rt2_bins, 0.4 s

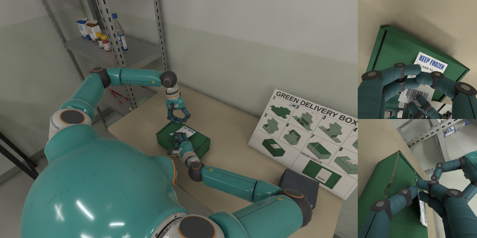R 375 137 900, 44 87 -22, 44 1 90, 0, tips 0 -6 144, 12 6 146, -12 7 146. L 453 180 910, -1 -20 -98, 43 -88 18, 0, tips 0 7 128, 12 -3 130, -12 -3 130. Base. Camera -11 -289 1573, 50 52 -70, 66 -74 -7

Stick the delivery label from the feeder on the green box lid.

0 128 129 127 119 133 133 255 128 120 133 128 134 131 128 134 131 129 114 118 133 136 133 255 128 128 128 128 128 128 128 128 128 128 128 128
